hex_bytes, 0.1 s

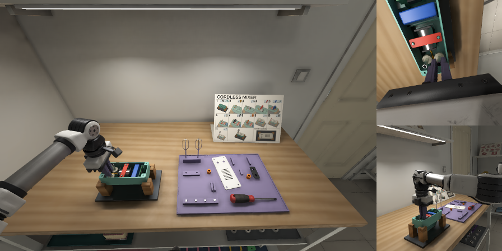R -328 504 357, 0 100 0, 2 0 -100, 10. Base. Camera 637, 0 60 80, 100 0 0

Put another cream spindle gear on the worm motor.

7FF80080C800800800FFF800800800
